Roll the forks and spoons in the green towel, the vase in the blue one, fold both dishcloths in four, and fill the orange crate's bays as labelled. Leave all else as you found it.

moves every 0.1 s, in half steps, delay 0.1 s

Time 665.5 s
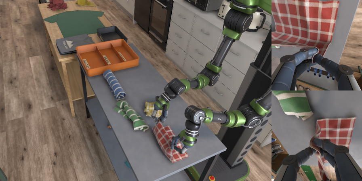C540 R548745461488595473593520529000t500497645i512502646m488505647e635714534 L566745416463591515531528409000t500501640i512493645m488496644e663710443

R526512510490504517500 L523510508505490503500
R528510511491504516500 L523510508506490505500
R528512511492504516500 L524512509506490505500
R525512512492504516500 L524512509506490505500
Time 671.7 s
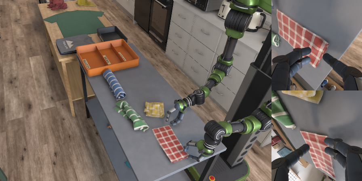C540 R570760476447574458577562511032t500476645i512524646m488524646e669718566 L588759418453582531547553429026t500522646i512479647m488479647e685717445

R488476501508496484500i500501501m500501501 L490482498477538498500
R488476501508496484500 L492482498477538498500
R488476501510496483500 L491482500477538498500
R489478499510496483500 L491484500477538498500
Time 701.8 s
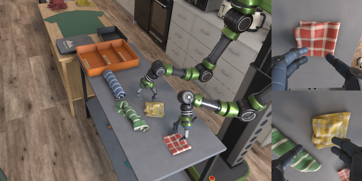C540 R534748512509599492600491499061t500461646i512539647m488538647e626713543 L577752441487599494532499405038t500528646i512473647m488473647e664711455

R515524491507500494500t500505500i500495500m500495500 L518512462519496493500
R509526495506502496500t500505500i500495500m500495500 L516516465517496492500
R505526498506502496500t500505500i500495500m500495500 L515518467516496494500t500499500i500501500m500501500
R503526499506502496500t500505500i500495500m500495500 L514518469516498494500
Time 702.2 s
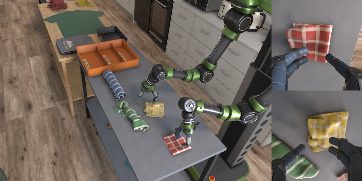C540 R536753511512599496599488498050t500467646i512534647m488532647e627713542 L580755434492599506535508407038t500528646i512473647m488473647e664711451

R503524499t500501500i500498500m500499500 L515518472516498494500
R503516499503500499500t500510498i500492499m500493499 L512512479
Rt500501500i500497500m500498500
R502500501t500508498i500494499m500493499
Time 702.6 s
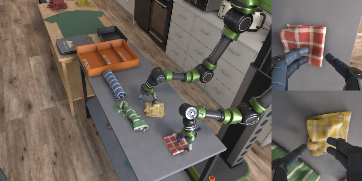C540 R537757511514599499599486497038t500473645i512528647m488527646e627713541 L581758430495599514536515408036t500527646i512474647m488474647e664711448

Rt500497501i500501500m500501500
Ri500501500m500502500
R502500501 L502500501
R501510498 L502508501500498500500
R501520498500498500500 L503518499
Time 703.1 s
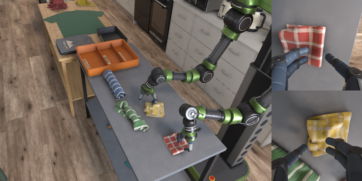C540 R537757511514599499599486497038t500472646i512527646m488527646e627713541 L582758430495599514536515408036t500527646i512474647m488474647e664711448

R501528498 L503524499500496500500
R500530500500498500500 L503526499500496500500
R500530500500498500500 L503524499500496500500
R500526500500498500500 L503524499
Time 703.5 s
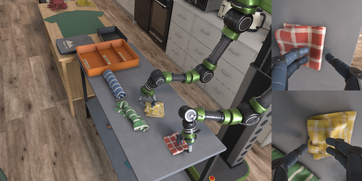C540 R536761511514599499599486498039t500471646i512528646m488528646e627713541 L582762430495599514538515409036t500527646i512474647m488474647e664711448

R501522498 L503518499
R503516499500498500500 L504516500500498500500
R503512499 L503512499
R502510501 L503510499
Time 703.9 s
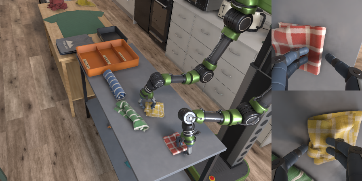C540 R536766511514599499599486499039t500471646i512528646m488528646e627713541 L582766429495599514539515409036t500527646i512474647m488474647e664711448

R502508501 L502508501
R502506501 L502506501
Rt500499500 L502504501
R503504499
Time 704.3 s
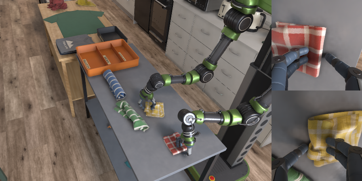C540 R536767511514599499599486499039t500472646i512528646m488528646e627713541 L582767429495599513540515409036t500527645i512474647m488474647e664711448

hold
hold
R503502499501500503500t500498500 L502502501498500499500
R504502500499500506500t500499500 L501502503495500497500
Rt500504499i500497499m500497499 L500502504t500496499i500504499m500504499
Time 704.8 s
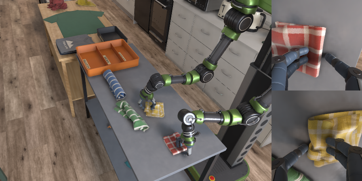C540 R536767511513599500599487499039t500472645i512528646m488528646e627713541 L582768429495599513540514409036t500527645i512474647m488474647e664711448

R506502501499500502500t500509498i500493499m500493499 L500502504t500491497i500507498m500507498
R507500499501500498500t500514497i500490498m500490498 L500502504502500501500t500486496i500511497m500511497
R509498500500500496500t500514495i500488497m500489497 L500500504
R509498500500500496500t500512496i500489497m500490497 L502498505504500502500t500491497i500508498m500508498
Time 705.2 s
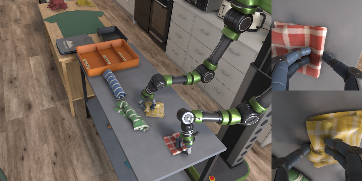C540 R537768511511599499599489499026t500480643i512522645m488522645e629714542 L581768430496599511540512409022t500519643i512480645m488480645e663710448

R508498502500500496500t500508497i500492498m500492498 L502498505504500502500t500507503i500496502m500496502
R506498501500500496500t500505499i500494499m500494499 L500498504505500503500t500502502i500499501m500499501
R506498501500500496500t500504500i500495500m500495500 L500498504t500496500i500504500m500504500
R507498499500500496500t500504500m500495500 L500498504505500503500t500488496i500509498m500509498
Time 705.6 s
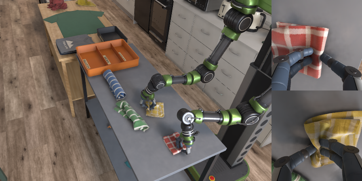C540 R538768511514599499599486499005t500491640i512512643m488513643e628714542 L581768431495599513540514409017t500517643i512483645m488483645e663710448

R507498499500500496500t500505499i500495499m500495499 L500498504505500503500t500489496i500509498m500509498
Rt500505499m500495499 Lt500492497i500507498m500507498
R504500500501500498500t500502500i500496499m500497499 Lt500496500m500505499
Rt500499501i500499500m500499500 Lt500500501i500501500m500501500
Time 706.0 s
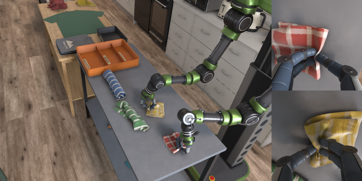C540 R539768511517599499599483499003t500492641i512512644m488511644e628714541 L581768432494598516540517410000t500506640i512491644m488491643e664711448

Rt500498502i500500501m500500501 Lt500502502i500500501m500499501
R502498501t500497502i500501501m500502501 Lt500503502i500499501m500499501
Rt500497502i500501501m500502501 Lt500504502i500499501m500498501
Ri500501501m500502501 Lt500503502i500498501m500498501
Rt500498501i500501501 Lt500503501m500498501
Lt500502501i500498501
Ri500501500 Lt500502501
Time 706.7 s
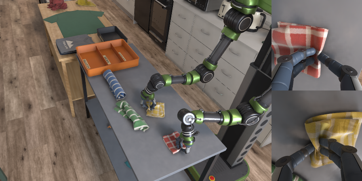C540 R539768511517599500599483499010t500487644i512513646m488514646e628714541 L581768432493598516540517410007t500512644i512488645m488488646e664711448

Rt500499501 Lm500499501
Rm500501501
R503500499t500499501 L502500501t500501500i500499500
R504502500t500502501i500498501m500498501 L501502503497500501500t500498501i500502501m500502501
R506502501499500497500t500504500i500496500m500495500 L500502504499500502500t500496501i500503501m500505500
R506502501500500496500t500504500i500496500m500495500 L500502504502500501500i500504501
R506502501499500493500t500505500i500495500m500494500 L500502504505500503500t500495500i500505500m500506500
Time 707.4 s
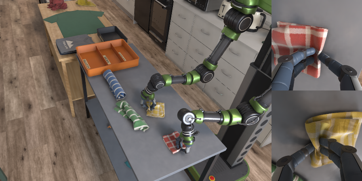C540 R539768511517599500599483499008t500488645i512513647m488513647e628714541 L581768432493599515540517410006t500511645i512489647m488489647e664711448

R506502501500500491500i500495500m500494500 L501502503507500503500t500495500i500506500m500505500
R506502501500500491500t500505500i500495500m500493499 L501502503507500503500t500494500i500506500m500506500
R506502501501500494500t500500499i500493499m500492499 L501502503507500503500t500499499i500507499m500507499
Ri500492499m500492499 Li500508499m500507499
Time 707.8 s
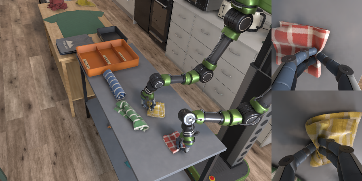C540 R539768511521598499598479499003t500490646i512511648m488510648e626713541 L581768432492598519539521410000t500508646i512492648m488493648e664711448

Rt500500499m500491498 L501504503t500490495i500509496m500508496
R502502501501500498500i500492499m500495498 Lt500481491i500514493m500513493
Rt500508497i500492496m500491496 Lt500474487i500518490m500517490
R502504501t500516493i500486493m500485493 Lt500476487
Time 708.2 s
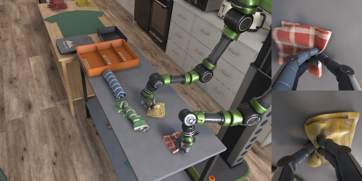C540 R540768511523597499597477499002t500488646i512508649m488507648e625713541 L580768433491597521539523411000t500508646i512495648m488495647e664711447

Rt500523488i500481489m500480489
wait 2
Rm500480490
hold
R502494501 L503496503
R504486500499500502500 L503488503
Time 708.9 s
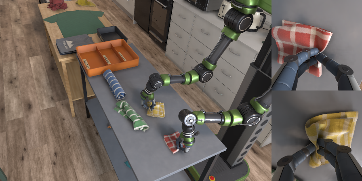C540 R540768511523597500597477499000t500489645i512507647m488506648e625713541 L580768433491597521539523411000t500507646i512495647m488495647e664711447

R504480500500500504500 L501482503
R504478500500500504500 L501476503498500499500
R504476500500500504500 L501476503
R506476501500500504500i500482491 L503476503
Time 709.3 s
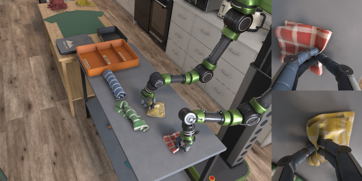C540 R540765511522598499598478499000t500489645i512506647m488506648e626713541 L580765433491597520539522411000t500507645i512495647m488495647e664711448

R504476500500500504500 L501476503
R504476500500500504500 L501476503498500499500
R504476500500500504500 L501476503
R506478501500500504500 L501478503
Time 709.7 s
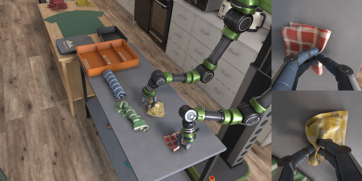C540 R541761511519598499598481499000t500490645i512506647m488506648e628714541 L580761434491598520539522411000t500507645i512495647m488495647e664711448

R504482502 L502484501
hold
hold
hold
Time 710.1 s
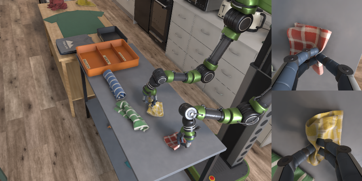C540 R541758511517598500598483499000t500490645i512506647m488506648e629714542 L580758434492598519539521410000t500507645i512495647m488495647e663710448

hold
R507486499500500504500 L500486504496502500500
R512474499501500507500 L498474510490502502500
R515466500500500509500 L496464514488504503500
R516464503499500511500 L498464514485504504500
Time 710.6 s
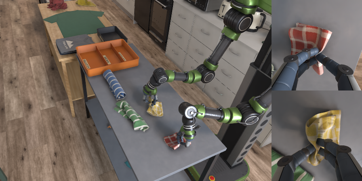C540 R542756511515599500599485499000t500490645i512506647m488506648e630714542 L580757434491598517539519410000t500507645i512495647m488495647e663710449

R516464503499500511500 L499464513485502504500
R517464501500498509500 L499464513487502505500
R518466499500498509500 L497464512488504503500
R516466499500498509500 L497464512488506503500
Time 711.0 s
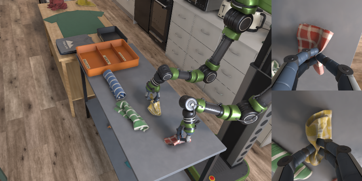C540 R544750511509600500600491499000t500490645i512506647m488506648e634716543 L579750437489599508537512408000t500507645i512495647m488495647e663710451

R515464500500500509500 L496466514488506503500
R514466502500500509500 L498466514487508505500
R515466500500500509500 L498466514489510506500
R513468500500498509500 L499468513489512506500
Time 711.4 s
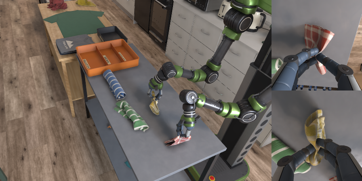C540 R546744511504600500600496500000t500490645i512506647m488506648e637717544 L578744439487599501533505406000t500507645i512495647m488495647e663710453

R513466500500498509500 L497468512489512506500
R513468500498498508500 L497468512489512506500
R513468500498498508500 L497468512489514506500
R514470498499498506500 L499470513489518504500
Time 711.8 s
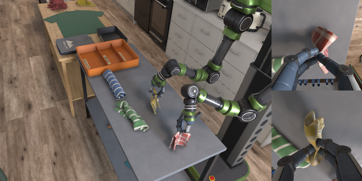C540 R548739511498600500600502501000t500490645i512506647m488506648e639717544 L577739441484599495526499403000t500507645i512495647m488495647e664711455

R511470494501496507500 L501472512490522502500
R510472493501494507500 L501474512490524502500
R509474491499492506500 L501474512491528500500
R509476489499492506500 L501476512491532500500
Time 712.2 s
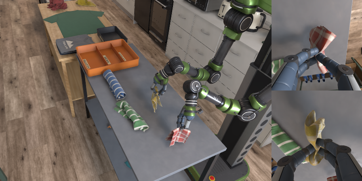C540 R550734510494600499600506503000t500490645i512506647m488506648e641717545 L576734443481598491514494401000t500507645i512495647m488495647e665711456

R509478489499490506500 L503476512492534498500
R509476489499490506500 L503476512492534498500
R509476491499490506500 L503476512492532498500
R507476490499492506500 L503476512492532498500
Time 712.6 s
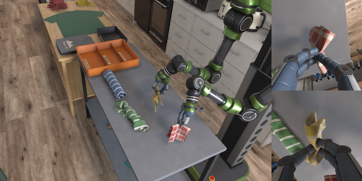C540 R551730508490599499599510509000t500490645i512506647m488506648e642718545 L576730445480597490494488401000t500507645i512495647m488495647e667712457

R508476488499492506500 L503478512492534498500
R508478488500492504500 L503478512494532499500
R506484492 L503484508496522500500
hold
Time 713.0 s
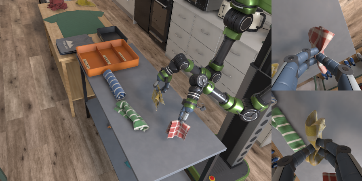C540 R552726506487599498598513514000t500490645i512506647m488506648e642718545 L576726447479597489474484405000t500507645i512495647m488495647e669713458

hold
hold
hold
hold
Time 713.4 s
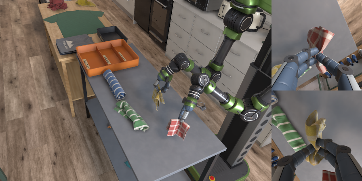C540 R552725506486599498598514515000t500490645i512506647m488506648e642718544 L576725448478597490469483406000t500507645i512495647m488495647e670713458

hold
hold
hold
hold
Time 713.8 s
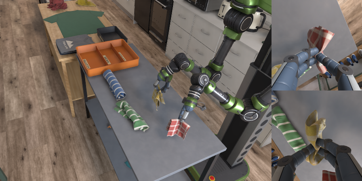C540 R552725506486599498598514515000t500490645i512506647m488506648e642718544 L576725448478597490469483406000t500507645i512495647m488495647e670713458

hold
hold
hold
hold
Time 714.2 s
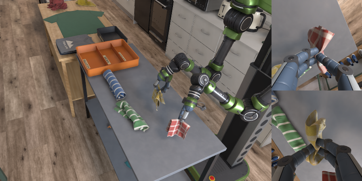C540 R552725506487599498598514515000t500490645i512506647m488506648e642718544 L576725448478597490470483406000t500507645i512495647m488495647e670713458

hold
hold
hold
hold
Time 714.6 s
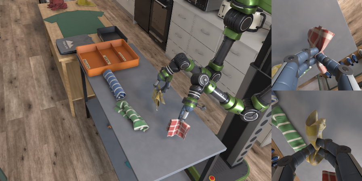C540 R552725506486599498598514515000t500490645i512506647m488506648e642718544 L576725448478597490470483406000t500507645i512495647m488495647e670713458

hold
R498488479497496505500 L495488487496512498500
R493478457498492508500 L488480473492522498500
R487472441497488512500 L484472462488530497500
R485470436497488512500 L483472459488530497500
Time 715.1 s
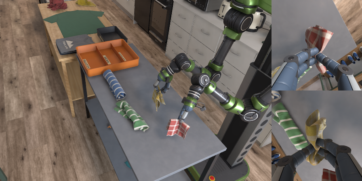C540 R551723502484599497597517518000t500490645i512506647m488506648e641717543 L575723445478597488462481410000t500507645i512495647m488495647e669713457

R484470438497488512500 L483470459487532499500
R486470439497490512500 L483470461487532499500
R487470441497490512500 L483472461487532499500
R490472440497490512500 L483474461489530499500
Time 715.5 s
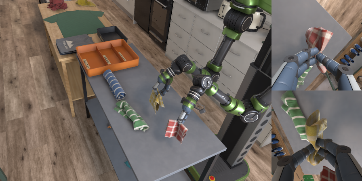C540 R548718490477597494594524524000t500490645i512506647m488506648e637716539 L571718438477596486445475421000t500507645i512495647m488495647e668712455

R490476440498490510500 L482476463488530501500
R490480440496490509500 L482478463490528502500
R490480440496490509500 L481482465489528504500
R492484441496490509500 L482484467489528504500
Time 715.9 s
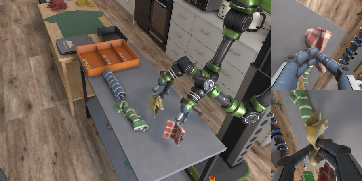C540 R545714480472595490591530529000t500490645i512506647m488506648e634714534 L567714431475595484431470434000t500506645i512495647m488495647e667712453

R492484441496492509500 L482484467489528504500
R493484444496492509500 L482484467489528504500
R493484444497492507500 L480484467491528505500
R494484447497492507500 L481486469491526505500
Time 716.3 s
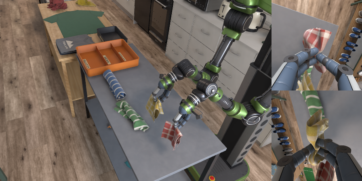C540 R543711469468594487587535533000t500490645i512506647m488506648e632713530 L564711425470594483422465449000t500506645i512495647m488495647e667712450

R495490463497494505500 L488490477494518504500
hold
hold
L501496503500500500500
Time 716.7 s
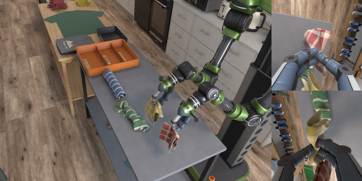C540 R542710463465593485585538536000t500490645i512506647m488505648e630711527 L561710421466593483418462458000t500506645i512495647m488495647e667712448

hold
hold
R502498501 L502500501
hold
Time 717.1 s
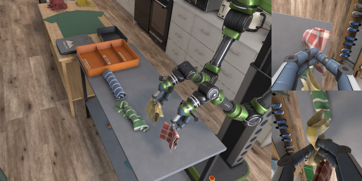C540 R542710463465593484585538536000t500490645i512506647m488505648e630711527 L561710421466593483418462458000t500506645i512495647m488495647e666712448

L504500502
hold
hold
hold
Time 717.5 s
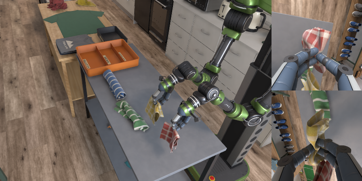C540 R542709463465593484585538536000t500490645i512506647m488505648e630711527 L561710421466593483418462458000t500506645i512495647m488495647e666712448

hold
hold
hold
hold
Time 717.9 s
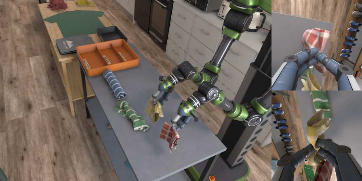C540 R542709463465593484585538536000t500490645i512506647m488505648e630711527 L561710421466593483418462458000t500506645i512495647m488495647e666712448

B500498500
B500494500
B500489500
R500500504500500500500 B500483500
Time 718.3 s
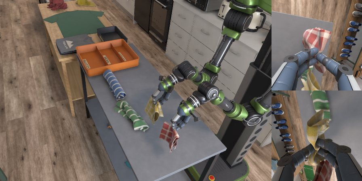C540 R542709464465593485585538536000t500490645i512506647m488505648e629711528 L561710422466593483418462458000t500506645i512495647m488495647e666712449

B500478500
B500474500
B501470500
B501466501
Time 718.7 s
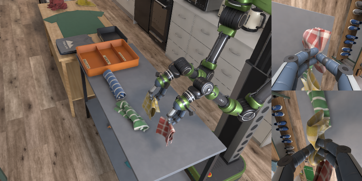C540 R537710473465593485585538536000t500490645i512506647m488505648e626711536 L556710432466593483418462458000t500506645i512495647m488495647e662712457

B500462501
R501498503 B500458500
B501453500
B501449501
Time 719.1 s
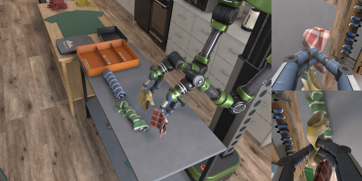C540 R530709489465593485585538536000t500490645i512506647m488505648e619711551 L549710447466593483418462457000t500506645i512495647m488495647e655712472

B500446501
B500444500
B501441500
B501438501
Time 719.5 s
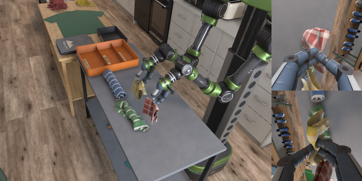C540 R520709511465593485585538536000t500490645i512506647m488505648e609711572 L539710469467593483418462457000t500506645i512495647m488495647e646712493

B501435501
B501433501
B501432501
B500431501
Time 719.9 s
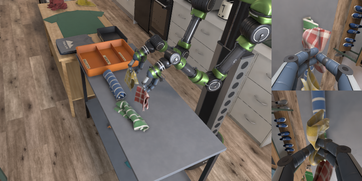C540 R507709536466593485585538537000t500490645i512506647m488505648e596711598 L527710495467593483418462457000t500506645i512495647m488495647e633712519

B500429500
L504498502 B501428500
B501428501
B501428501
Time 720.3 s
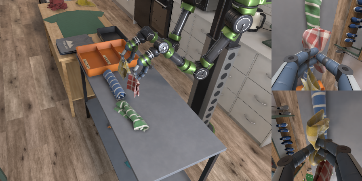C540 R494709564465593484585538537000t500490645i512506647m488505648e583711626 L514710523467593483418462457000t500506645i512495647m488495647e620712547

B501428501
B501429501
B500430501
B500431500
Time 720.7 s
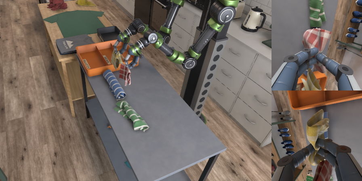C540 R480710593466593484585538537000t500490645i512506647m488505648e569711654 L500710552467593482418462457000t500506645i512495647m488495647e607712575

B501432500
B501434501
B501436501
B500438501
